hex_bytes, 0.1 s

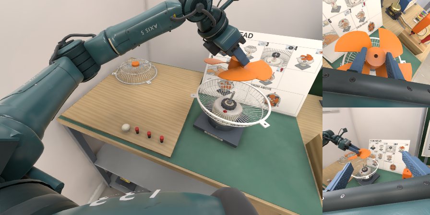R 423 88 73, -12 7 99, 99 -8 13, 110. L 227 202 414, 75 65 12, 20 -5 -98, 42. Base. Head 23 45. Camera 1343, 0 70 71, 100 0 0

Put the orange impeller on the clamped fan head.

80080080080080080000077D83A89781B82D82AB60800800800800800
